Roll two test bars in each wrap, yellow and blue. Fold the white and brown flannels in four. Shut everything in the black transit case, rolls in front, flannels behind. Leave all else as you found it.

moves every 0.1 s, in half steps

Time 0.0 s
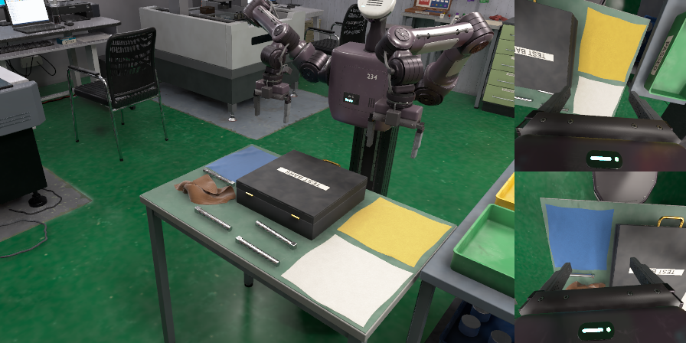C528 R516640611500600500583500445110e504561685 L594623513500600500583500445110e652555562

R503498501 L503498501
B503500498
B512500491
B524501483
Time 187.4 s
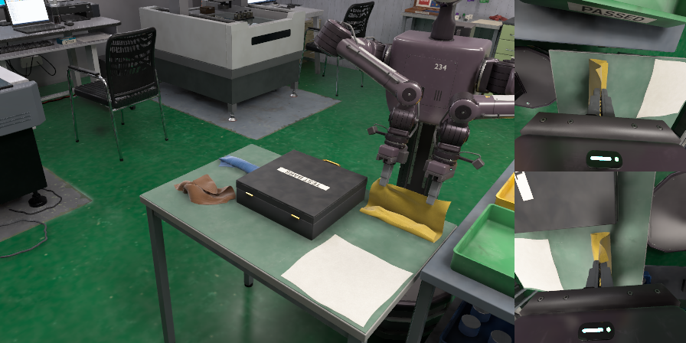C528 R604669546484597482565524572002e561565593 L633669520484597482435476428002e711587511

hold
hold
hold
R494500496503500497500 L494500496503500497500
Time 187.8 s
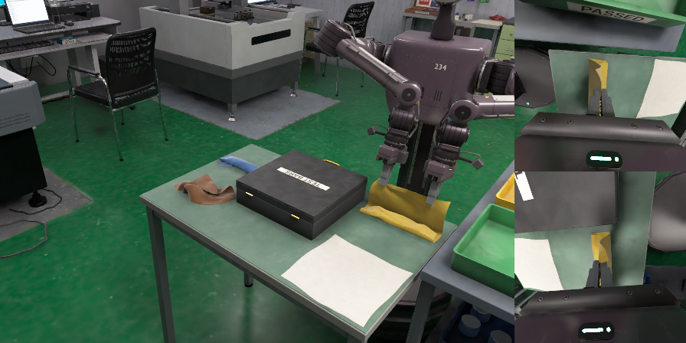C528 R604669546484597482565524572002e561565593 L633669520484597482435476428002e711587511

R485502486508500493500 L487502487508500493500e472490498
R479506480511500490500 L479504481511500490500e461480498
R478508478513500487500 L476506478513500489500e458474499
R479508480513500487500 L478508478513500489500e456472501
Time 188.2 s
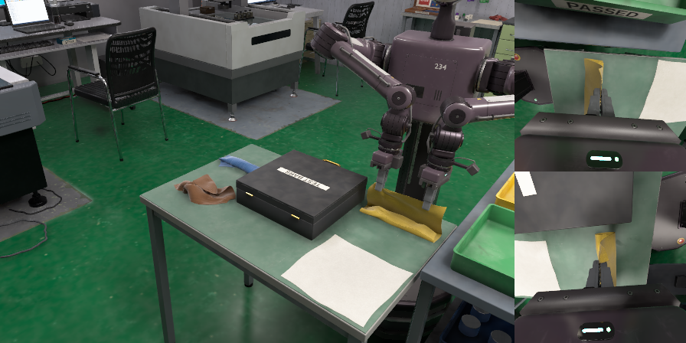C528 R600671541492599491566512574002e559567594 L628671515492599491433488426002e705583511

R481508481511500488500 L481508479511498488500e450478501
R484508482511500488500 L484506482511498488500e451480503
R484510484511500490500 L485508486511500490500e453486505
R485514486511500490500 L487512485511500490500e451494505
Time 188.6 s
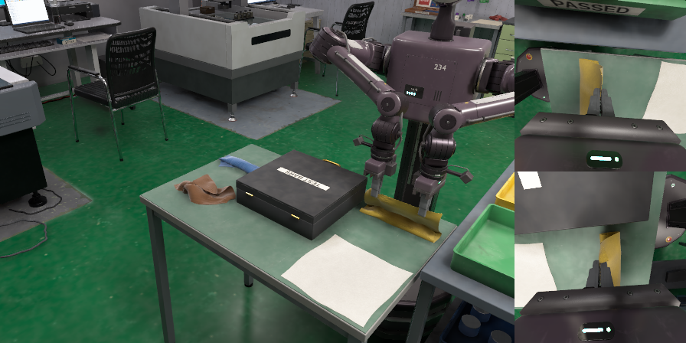C528 R596674537500600500567500575002e558571593 L625673511500600500433500425002e695579511

R485514486511500490500 L487514485511500490500e447494506
R488516489511500490500 L487516487510500491500e450498508
R488518489511500490500 L488518489510500491500
R489516491510500491500 L491516490510500491500
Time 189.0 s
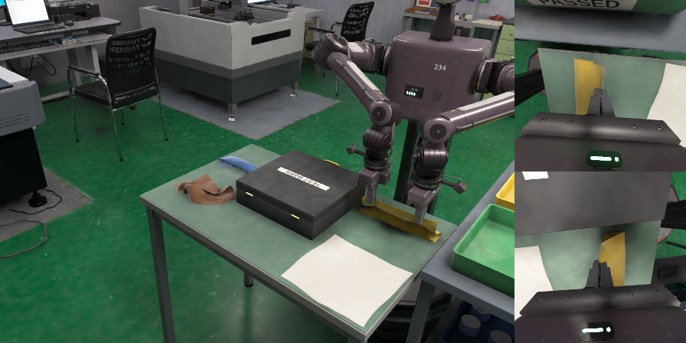C528 R593678534508599509566488574002e560575590 L622678508508599509434512426002e685578513

R491514492508500491500 L491514492508500491500
R494510496504500494500 L494510494506500494500
R496506499503500497500 L497506497
R498502501 L500502500502500499500
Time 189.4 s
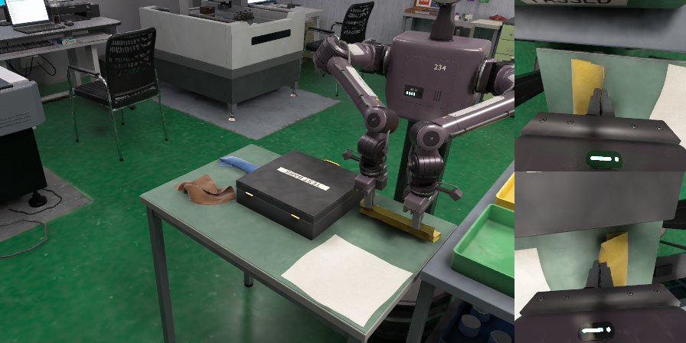C528 R592680532512599512566483574002e561578589 L620680506511599513434517427002e679580514

hold
hold
hold
hold
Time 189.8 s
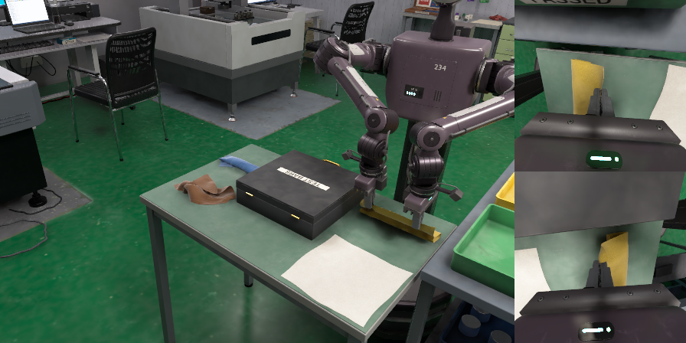C528 R592680532512599512566483574002e561578588 L620680506511598513434517427002e679581514

R497504499502500499500 L497504499501500497500
R494510496504500499500 L494510496
R491516492503500497500 L492516494501500497500
R491518492 L491518492503500497500
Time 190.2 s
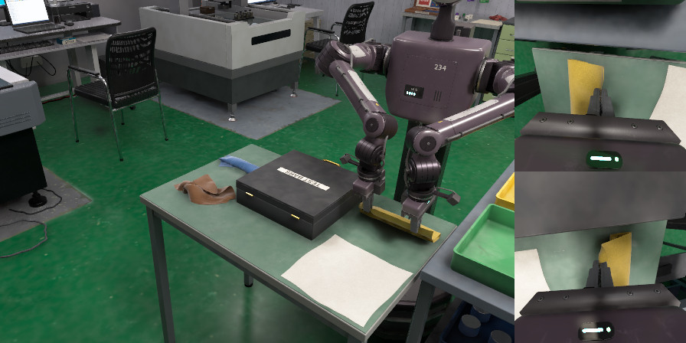C528 R590682531513598514565481573002e563580587 L619682505513598514435519427002e676582515

R492518494501500497500 L491518492
R492518494 L494516496
R495518497 L497516497
R497518499 L497518499500500500500
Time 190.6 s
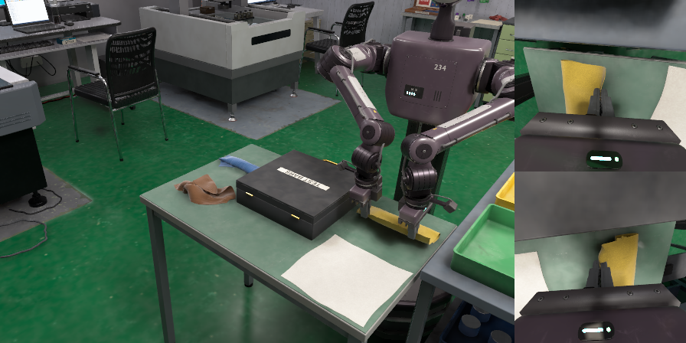C528 R589687529514598515565479573002e564583585 L618687503514598515435521427002e672585516

R497518499 L497518499
R498518501 L500518500
R498512501 L500512500
R500508500 L500508500
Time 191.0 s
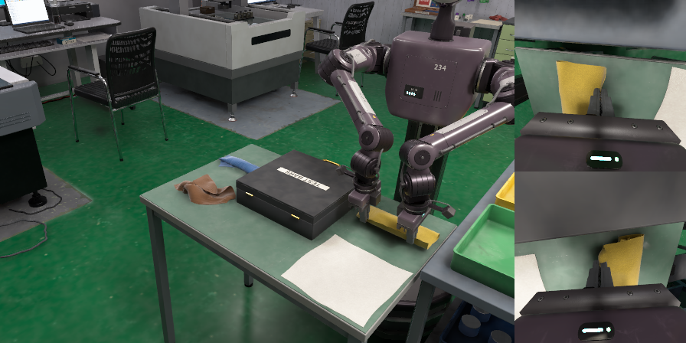C528 R588690528514598515565480573002e565586584 L617690503514598515435521427002e670588516

hold
hold
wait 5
R499498503500500500510 L501498502500500500510
R498500501500500500512 L498498501500500500512
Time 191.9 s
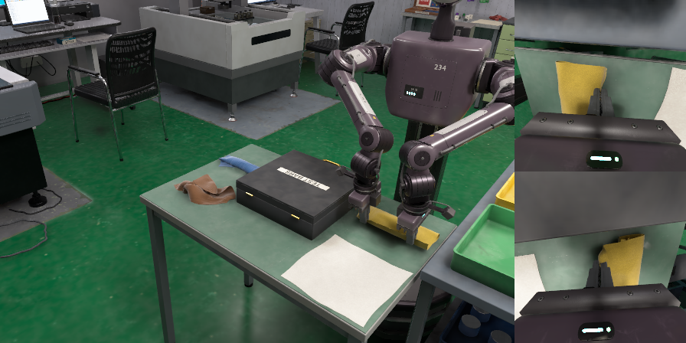C528 R588691528514598515565480573002e566586584 L617691503514598515435521427002e670588516

R496500499499502503500 L497498499498500501500
R495500497499500503516 L497500497497500503516
R495500497495500504500 L494500496495500504500
R493502498494500506504 L494502496494500506504
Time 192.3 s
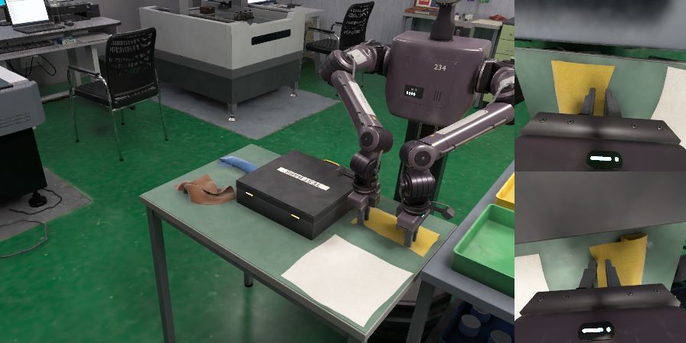C528 R587691527512598513566482573018e565586584 L616691501512598513434518427018e670588516

R491504497492500507500 L494504496492500507500
R489504497490500507500 L494504494490500507500
R486502496490500507500 L491504490490500509500
R486502494492500509500 L487500487490500509500
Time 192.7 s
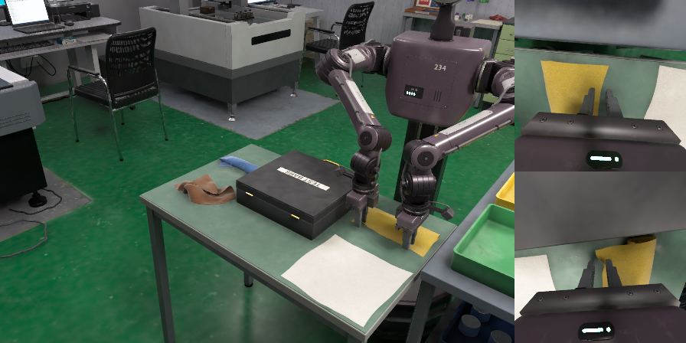C528 R585692526506600507566491574020e563585586 L614692499506600507434509426020e674588515

R485500492492500509500 L486500488492500507500
R483500493492500507500e502492499 L487500485492500507500
R481500493493500504500e500496500 L488500489494500506500
R483498493495500504500 L491498492495500504500
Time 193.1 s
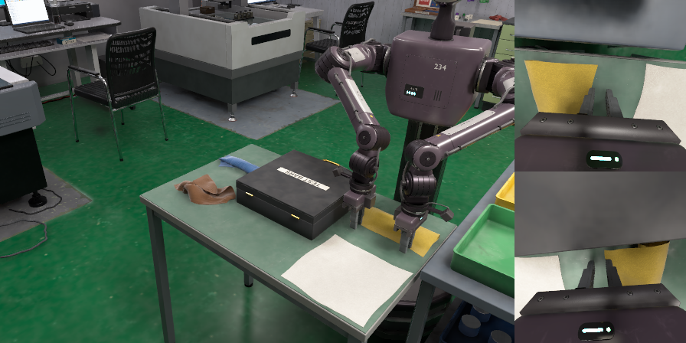C528 R581693524501600501567498575020e563584586 L611692496501600501433501426020e674588514

R485488492 L497490497
R486474490498500501506 L500480500500500500506
R486458490 L501468504
R486446490500500500510 L503460503500500500510
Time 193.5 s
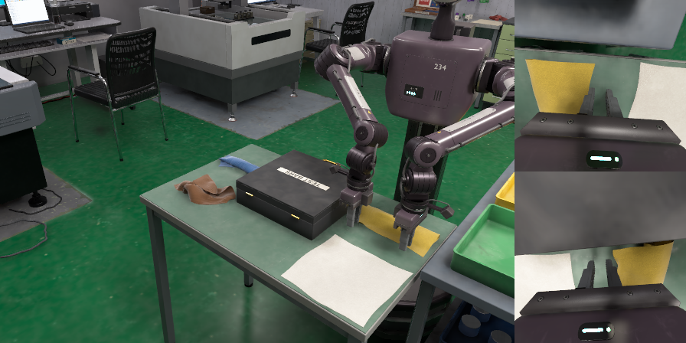C528 R577688521501600500567500574020e562582587 L611689495501600500433501426020e675586514

R486442490 L503458501
R487442492500500500510 L502464506500500500514
R482446495 L502472512
R477448499500500500504 L507480523500500500509e506486500
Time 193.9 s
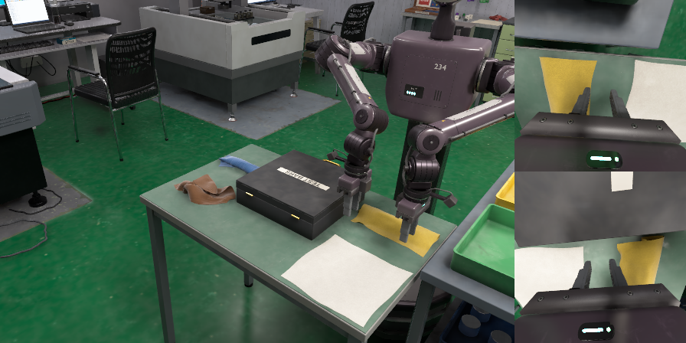C528 R574675519500600500567500575033e562575588 L611681496500600500433500426037e677582514

R469450508502500499500 L512484538e510488499
R464452514502500499500 L517484551500500500509e514490498
R459452517502500499500 L518486562e518494496
R461454521503500497503 L516488562500500500506e514494498
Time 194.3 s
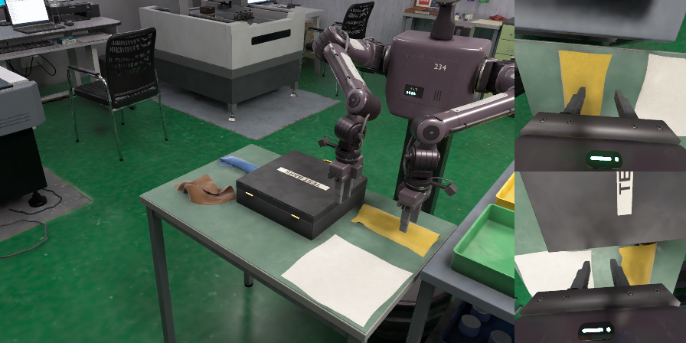C528 R566665521501600501567499575037e560569592 L614678506500600500433500426055e682579513

R463456522 L512492557
R466460524502500499500e497476516 L508494550500500500503
R470462524504500499500 L504500545
R474460525503500497500 L502504537
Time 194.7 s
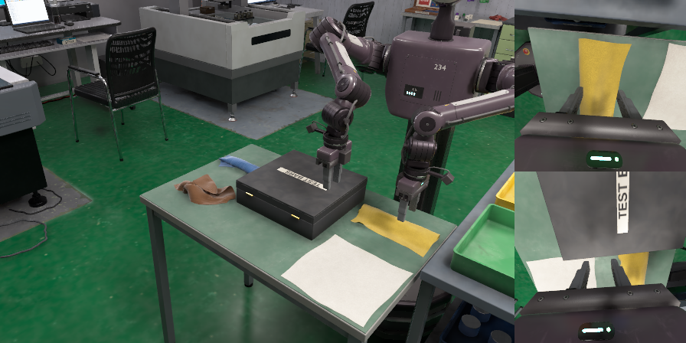C528 R558656525503600503567496575040e558564597 L616677517500600500433500426064e684579513

R474462525503500497500 L498510534
R473464526503500497500 L496514535500500500504
R476466524 L495514531
R480470523503500497500 L496514527
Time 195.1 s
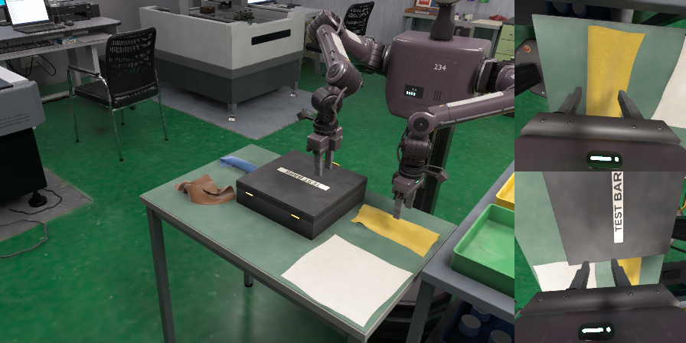C528 R553648530505600505567493574040e557559601 L615680524500600500433500426068e681581513

R485478519 L499510521
R491486511 L500506513
R498494507 L500502506
R501498504
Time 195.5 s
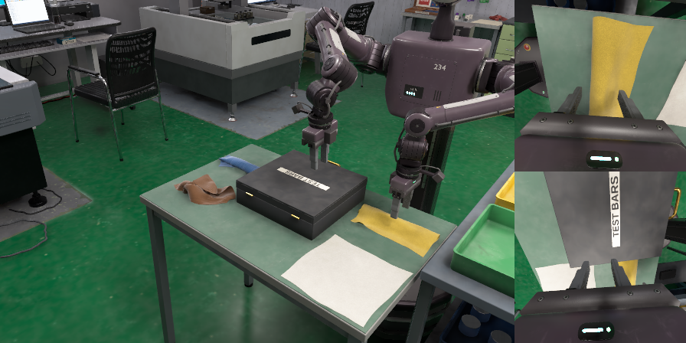C528 R550645533506600506566491574040e556558603 L614682527500600500433500426068e680582513

L501500502
hold
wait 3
R504498501
hold
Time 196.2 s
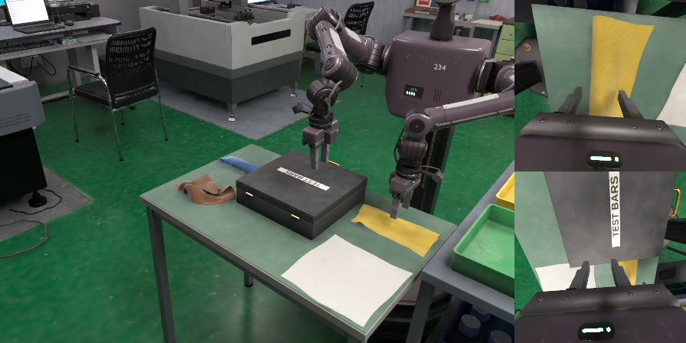C528 R550645533506600506566491574040e556558603 L614682527500600500433500426068e680582513

hold
R501500504
hold
L501504502500500500497
